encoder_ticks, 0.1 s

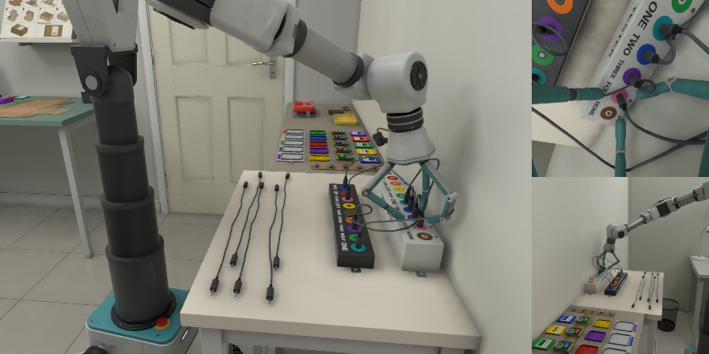R joints 72 21 -102 66 69 -56 46, 738 -121 63, 26 3 -97, 95 15 26, 48, tips 0 -31 168, 27 15 168, -25 15 167. Torso joints 514. Base. Camera 611 -817 426, -23 90 -38, 97 25 0
2863,2288,887,2801,2828,1415,2570,48,0,-31,168,27,15,168,-25,15,167,514,0,0,2048

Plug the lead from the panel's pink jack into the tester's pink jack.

2916,2326,888,2897,2841,1366,2618,48,0,-31,168,27,16,167,-26,15,168,514,0,0,2048
